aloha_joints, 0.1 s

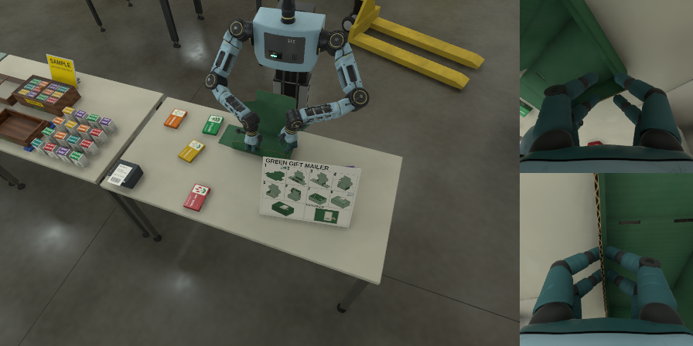R joints 42 23 -67 89 47 -88 -117, 437 -77 849, 0 0 -100, -99 11 0, 0, tips 19 -8 127, 19 4 126, -19 5 126, -19 -7 127. L joints 50 37 -69 102 67 -86 -72, 421 96 918, -7 -16 -99, 64 75 -16, 21, tips 18 18 131, 19 -19 131, -19 -19 131, -19 18 131. Torso joints 793. Base. Camera 1423 316 2190, -52 -20 -83, -29 96 -4
[0.881, 0.638, -1.199, 1.780, 1.171, -1.507, -1.253, 0.19, 0.018, 0.018, 0.131, 0.019, -0.019, 0.131, -0.019, -0.019, 0.131, -0.019, 0.018, 0.131, 0.739, 0.407, -1.174, 1.550, 0.826, -1.544, -2.037, 0.00, 0.019, -0.008, 0.127, 0.019, 0.004, 0.126, -0.019, 0.005, 0.126, -0.019, -0.007, 0.127, 0.793, 0.000, 0.000, 0.000]

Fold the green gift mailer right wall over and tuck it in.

[0.957, 0.544, -1.271, 1.700, 1.149, -1.542, -1.566, 0.23, 0.018, 0.021, 0.131, 0.019, -0.021, 0.131, -0.019, -0.021, 0.131, -0.019, 0.020, 0.131, 0.733, 0.397, -1.182, 1.524, 0.821, -1.528, -2.045, 0.00, 0.019, 0.007, 0.119, 0.019, -0.017, 0.112, -0.019, -0.017, 0.113, -0.019, 0.018, 0.111, 0.793, 0.000, 0.000, 0.000]
